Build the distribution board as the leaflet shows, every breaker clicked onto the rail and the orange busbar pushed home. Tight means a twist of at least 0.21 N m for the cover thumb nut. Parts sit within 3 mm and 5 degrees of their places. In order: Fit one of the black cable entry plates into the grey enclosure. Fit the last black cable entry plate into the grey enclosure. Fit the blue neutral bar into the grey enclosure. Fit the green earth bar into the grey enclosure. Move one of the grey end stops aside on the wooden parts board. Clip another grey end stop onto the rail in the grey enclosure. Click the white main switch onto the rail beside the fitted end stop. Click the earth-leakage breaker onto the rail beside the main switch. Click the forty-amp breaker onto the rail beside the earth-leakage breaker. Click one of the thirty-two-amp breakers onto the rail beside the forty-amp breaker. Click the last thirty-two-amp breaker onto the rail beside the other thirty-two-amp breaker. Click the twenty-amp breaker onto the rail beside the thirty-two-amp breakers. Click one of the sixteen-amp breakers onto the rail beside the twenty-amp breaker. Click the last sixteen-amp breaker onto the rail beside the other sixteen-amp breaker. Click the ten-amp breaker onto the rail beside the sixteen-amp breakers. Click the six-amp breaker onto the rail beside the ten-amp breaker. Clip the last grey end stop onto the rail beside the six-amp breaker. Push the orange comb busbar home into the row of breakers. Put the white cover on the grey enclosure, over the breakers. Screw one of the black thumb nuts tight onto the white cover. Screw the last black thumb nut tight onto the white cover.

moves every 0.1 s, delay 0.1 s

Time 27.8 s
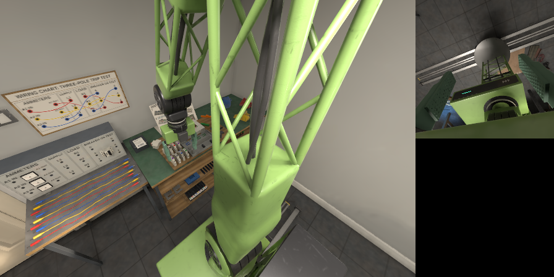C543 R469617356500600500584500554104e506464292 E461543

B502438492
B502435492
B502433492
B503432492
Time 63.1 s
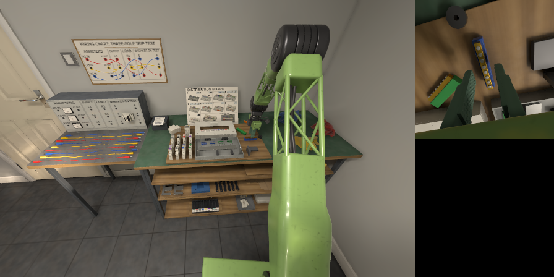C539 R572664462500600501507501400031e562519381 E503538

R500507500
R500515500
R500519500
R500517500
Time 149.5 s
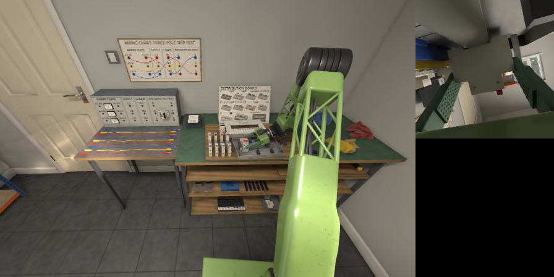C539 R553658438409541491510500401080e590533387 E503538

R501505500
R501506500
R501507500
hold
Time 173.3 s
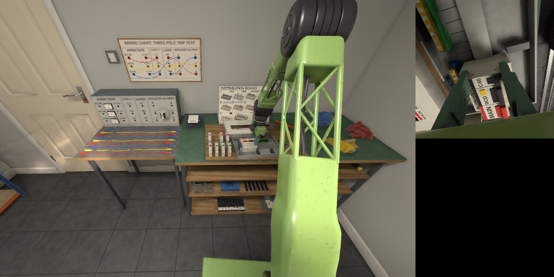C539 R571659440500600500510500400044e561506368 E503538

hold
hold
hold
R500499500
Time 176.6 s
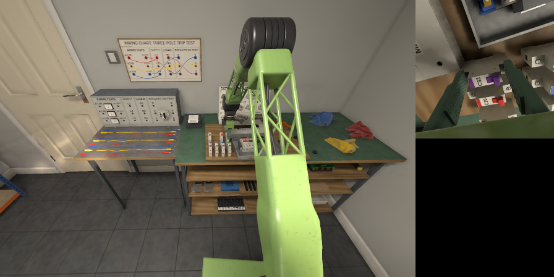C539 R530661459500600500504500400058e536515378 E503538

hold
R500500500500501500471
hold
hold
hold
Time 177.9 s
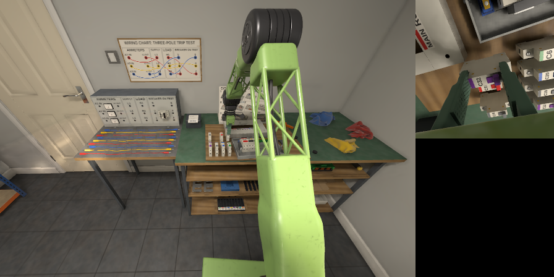C539 R530650458500600500504500400044e536511374 E503538

R526473491500499500500
R536476487
R544479485500498500500
R547483484
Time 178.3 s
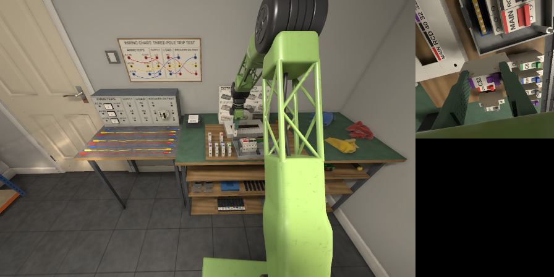C539 R543639454500600500505500400044e542503365 E503538

R548488484500499500500
R549493484499498500500
R550498484
R549504484500498499500
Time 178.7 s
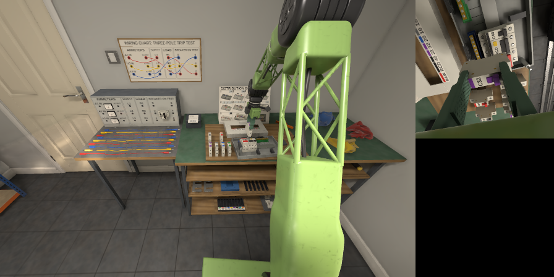C539 R564634447500600500508500400044e554498358 E503538

R543513485
R532524489500499500500
R520530493
R509529497
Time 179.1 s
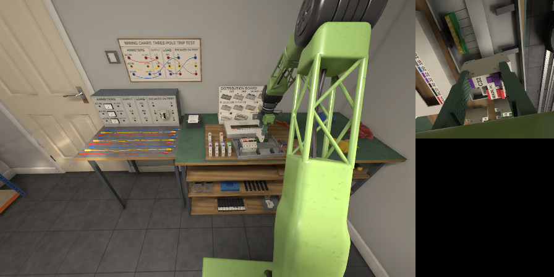C539 R581644441500600500510500400044e565500359 E503538

R502523499
R500516501
R500508500
R499504500
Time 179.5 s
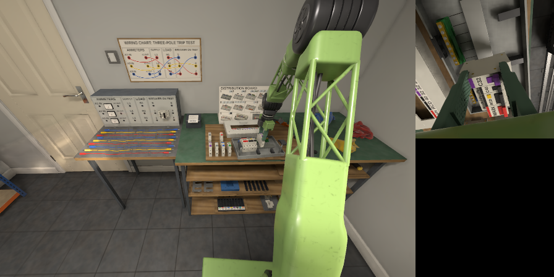C539 R582651441500600500510500400044e566503363 E503538

R499503500
hold
hold
hold
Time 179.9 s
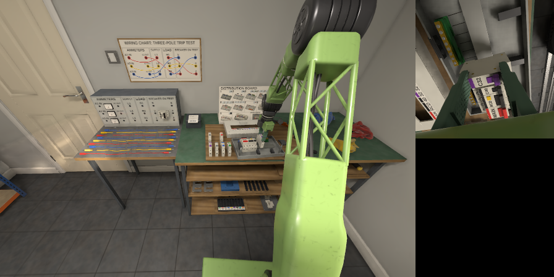C539 R582652441500600500510500400044e566504364 E503538

R496503499
R492506499
R489508499
R489508499
R492507499
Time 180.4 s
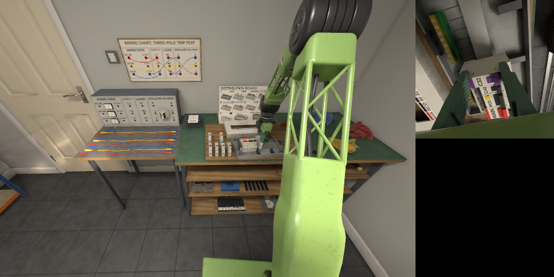C539 R578654440500600500510500400044e564505365 E503538

R495506500
R497506500
R498507500
R499507500
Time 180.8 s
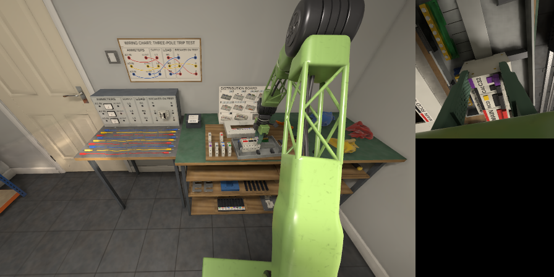C539 R576657440500600500510500400044e564506367 E503538

R500506500
R500507500
R500509500
hold
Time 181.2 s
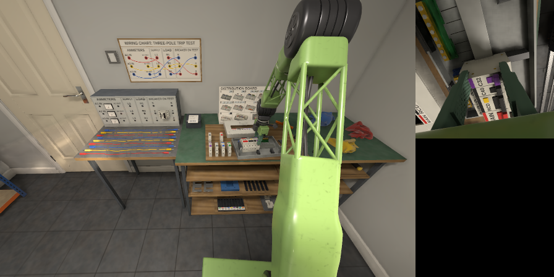C539 R576659440500600500510500400044e564506368 E503538

hold
R500505500
R500502500
R500500500
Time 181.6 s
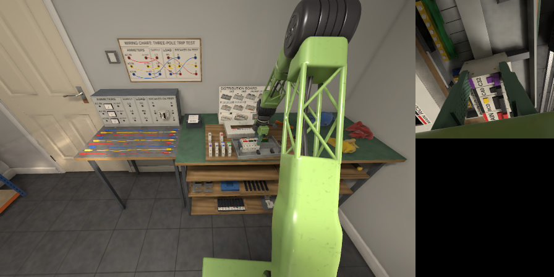C539 R576659440500600500510500400044e564506368 E503538

R500498500
R500497500
hold
hold
R500499500
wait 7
R500500500500500500515
hold
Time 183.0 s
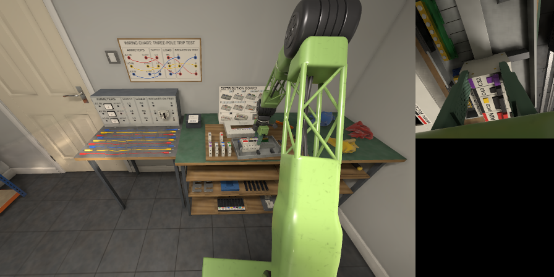C539 R576659440500600500510500400044e563506367 E503538

hold
hold
R500498500
R499491500
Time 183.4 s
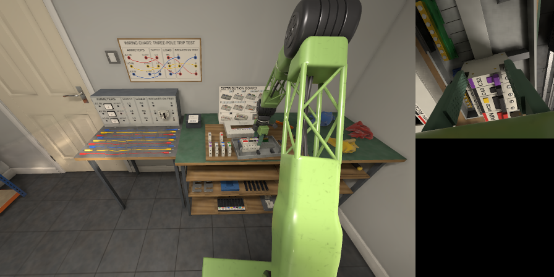C539 R576659440500600500510500400059e563506368 E503538

R496483499
R485475498
R472472496500501500500
R461475495
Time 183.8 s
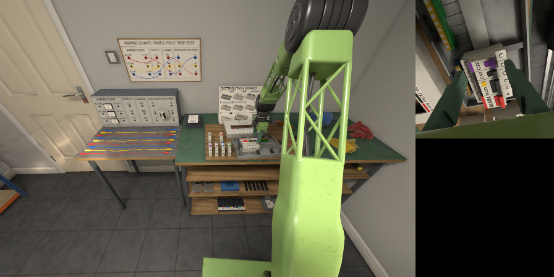C539 R571650440500600500509500400059e561503363 E503538

R455480494500502500500
R451486494
R450489493500501500500
R450493493500502501500
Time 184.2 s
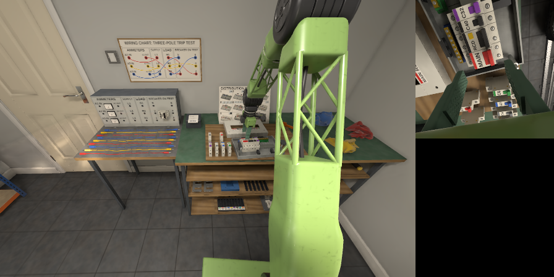C539 R551642437501600500507500400059e550497357 E503538

R449495493
R449497493500501500500
R449500494499502500500
R449502494
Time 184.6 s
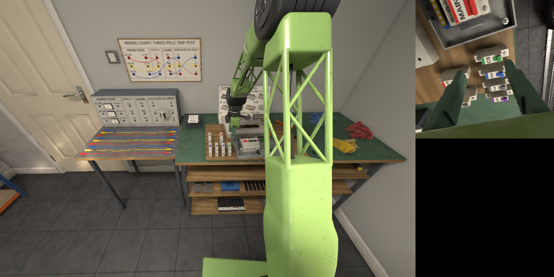C539 R529640434501600500505500400059e538495353 E503538

R450505494500501501500
R452509493500501501500
R458513494500502500500
R469516496
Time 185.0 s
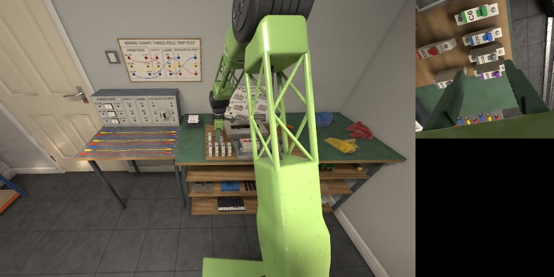C539 R508643432500600500502500400059e526496353 E503538

R481517497
R492514499500500501500
R497510500
R500506499
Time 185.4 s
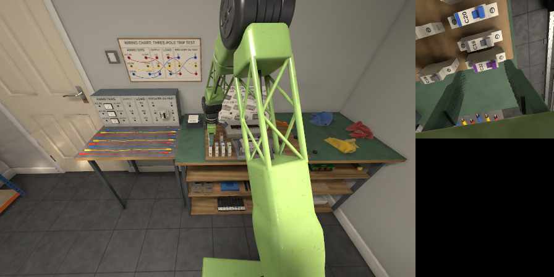C539 R501650431500600500501500400059e520499357 E503538

R500504500
hold
hold
R500502500
R500509500
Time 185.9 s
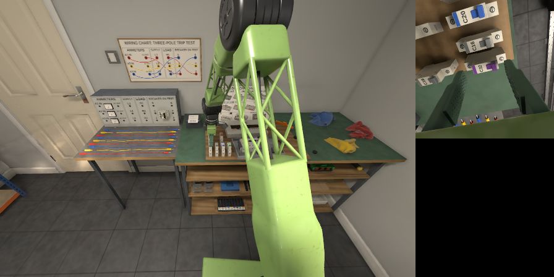C539 R501651431500600500501500400059e520500358 E503538

R500516500
R500520500
R500519500
R500513501
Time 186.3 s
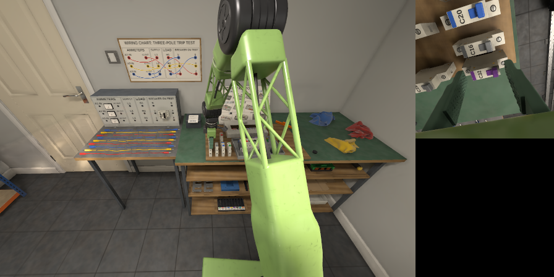C539 R501658431500600500501500400059e518504363 E503538

R500508500
hold
R500501500
R500500500
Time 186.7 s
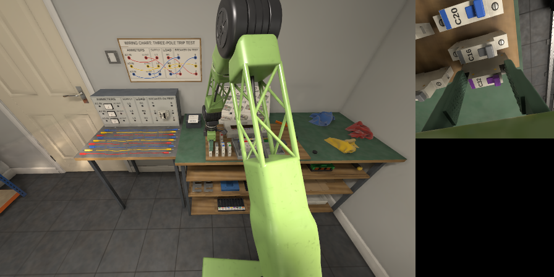C539 R501661431500600500501500400059e518505364 E503538

hold
R500500500500500500470
hold
hold
hold
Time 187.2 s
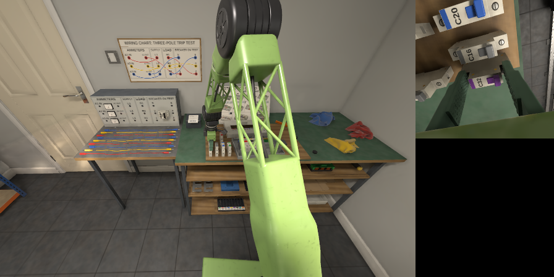C539 R501661431500600500501500400047e518505364 E503538

hold
hold
R500499500
R500492500
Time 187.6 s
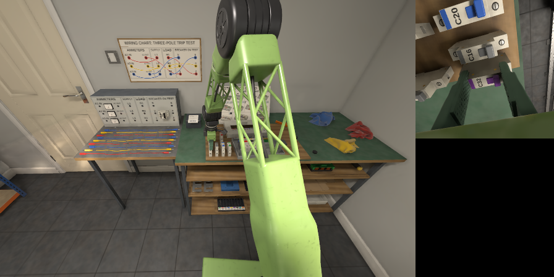C539 R501661431500600500501500400044e518505364 E503538

R500482500
R500469500
R501460500
R506457500
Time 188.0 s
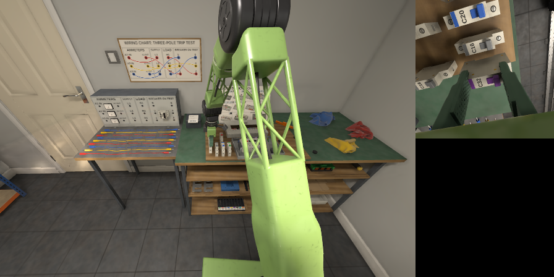C539 R501651431500600500501500400044e519501359 E503538

R514461501
R528469504500499500500
R540474506
R547481506500499500500
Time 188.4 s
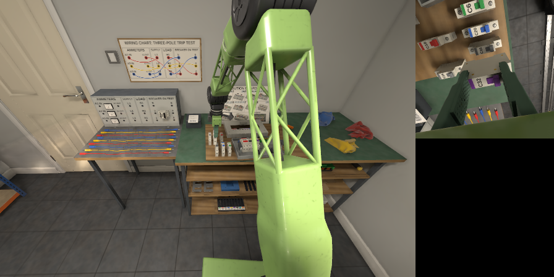C539 R510636432500600500502500400044e525494350 E503538

R549486506499498500500
R551490507
R552494507500499499500
R552496507501499499500
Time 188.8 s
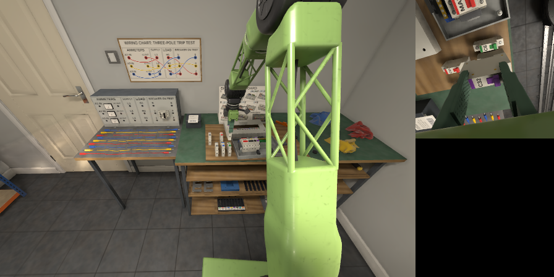C539 R534630435500600500505500400044e540491348 E503538

R551498507500498499500
R552501507
R552503506500499500500
R551506506501499500500
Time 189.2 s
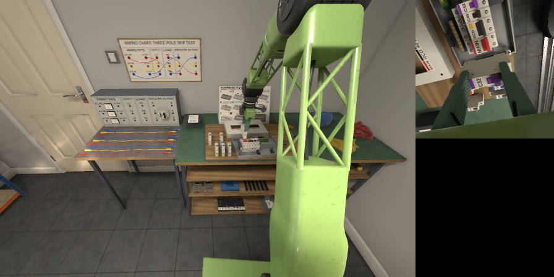C539 R554630437500600499507499400044e548492349 E503538

R550508507501498500500
R549512507500498499500
R548517506
R540525505
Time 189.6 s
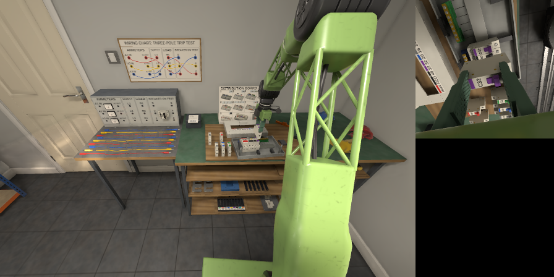C539 R576634440500600500509500400044e560495353 E503538

R530530504500499500500
R515531502
R505527501
R500519500
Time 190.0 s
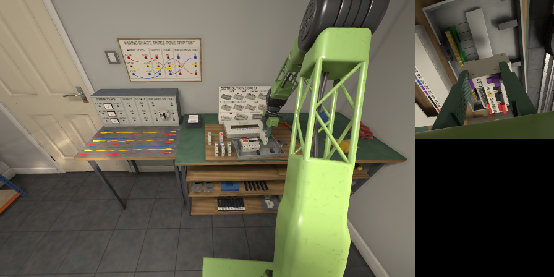C539 R586647441500600500510500400044e568501360 E503538

R500512500
R499506499
R499504500
hold
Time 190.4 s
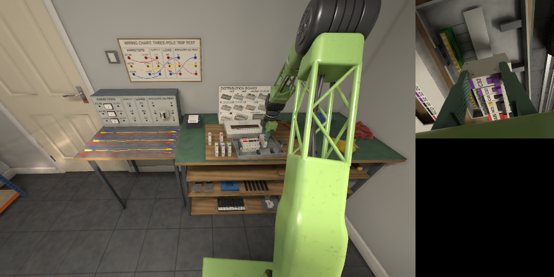C539 R586652441500600500510500400044e569504364 E503538

hold
hold
R496503499
R491506499
R489508499
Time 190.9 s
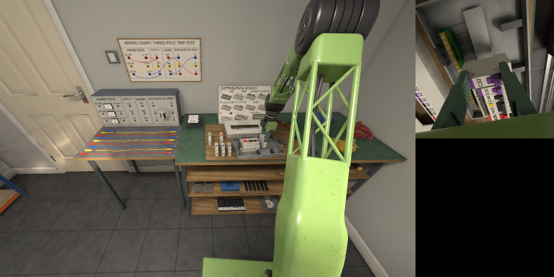C539 R585653441500600500510500400044e568505365 E503538

R490507499
R492507499
R494506499
R496507500
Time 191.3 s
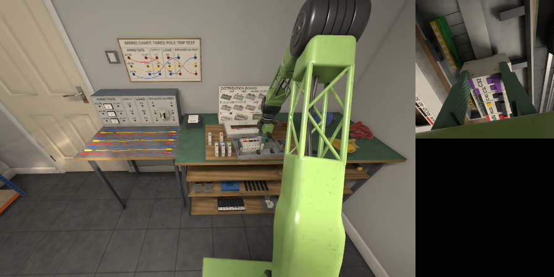C539 R581656441500600500510500400044e567506366 E503538

R498507500
R499507500
R500506500
R500507500
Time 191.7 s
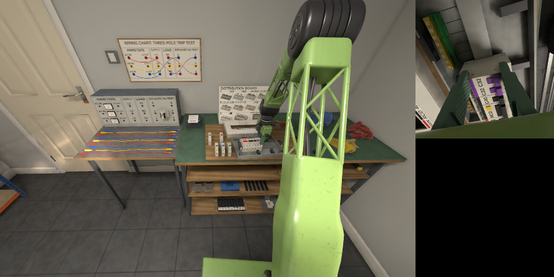C539 R580659441500600500510500400044e566507368 E503538

R500509500
hold
hold
R500505500
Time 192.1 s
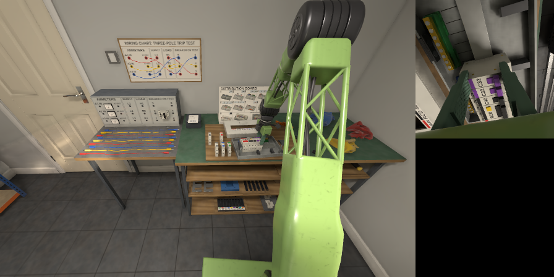C539 R580659441500600500510500400044e566507368 E503538

R500502500
R500500500
R500498500
R500497500
hold
hold
R500499500500500500500
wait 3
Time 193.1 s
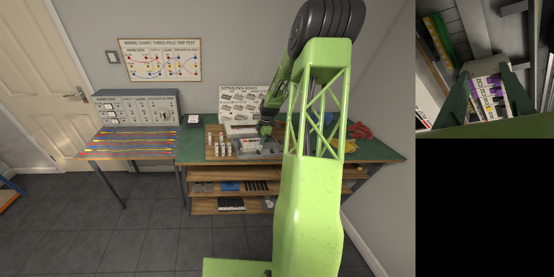C539 R580659441500600500510500400044e566507368 E503538

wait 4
R500500500500500500515
hold
hold
hold
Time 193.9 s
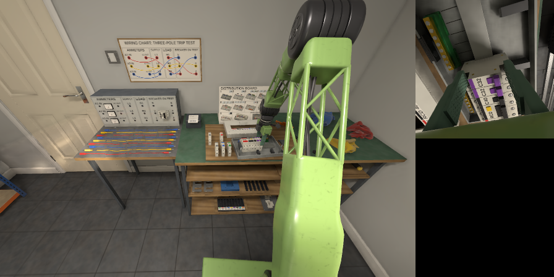C539 R580659441500600500510500400059e566507368 E503538

R500498500
R499490499
R494481499
R481474497500501500500
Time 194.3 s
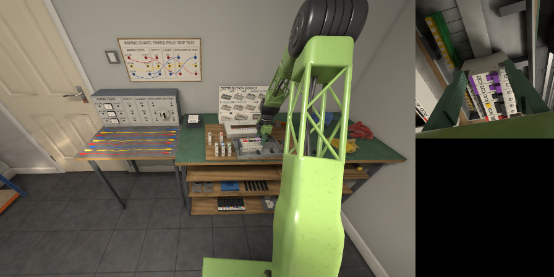C539 R580656441500600500510500400059e566506367 E503538

R467472494
R457476492500502500500
R451482492500502500500
R448489492500502500500
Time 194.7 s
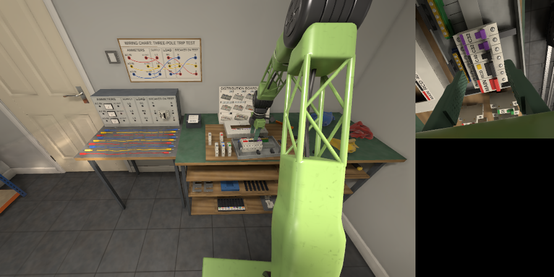C539 R562644438500600500507500400059e554498358 E503538

R446493490500502500500
R446497490500502500500
R447499491500502500500
R448503491499502501500
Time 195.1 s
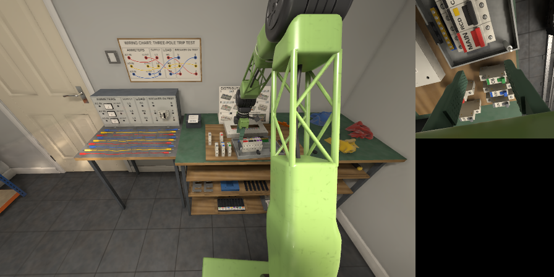C539 R541642434501600501505501400059e545495355 E503538

R451508492499502501500
R462514494500502501500
R474515496
R487514498
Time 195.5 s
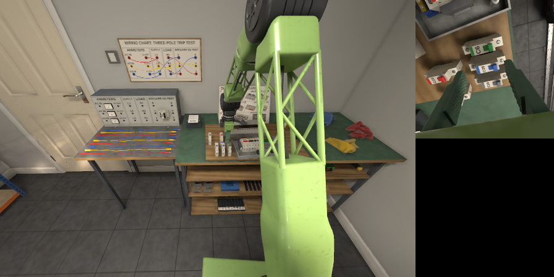C539 R523647431500600500502500400059e533496355 E503538

R495512499
R500508500
R501505500
hold
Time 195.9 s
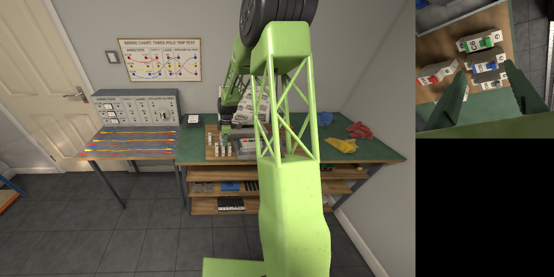C539 R521651431500600500502500400059e531498358 E503538

hold
R500501500
R500508500
R500516500
R500520501
